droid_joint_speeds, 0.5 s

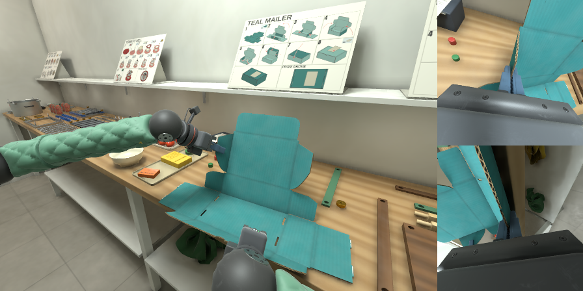R joints 63 47 -78 133 -159 75 -8, 687 -77 828, 77 24 -59, -61 2 -79, 3. L joints 75 45 -71 109 -132 55 52, 892 108 961, 73 -39 -56, -37 -92 16, 2. Torso joints 537. Base. Camera 364 -185 1229, 80 46 -39, 48 -88 -3

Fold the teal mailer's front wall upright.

[0.00, 0.00, 0.00, 0.00, 0.00, 0.00, 0.00, 1.00, 0.08, -0.15, -0.09, 0.03, -0.32, 0.52, 0.37, 1.00, 0.000, 0.000, 0.000, 0.002]
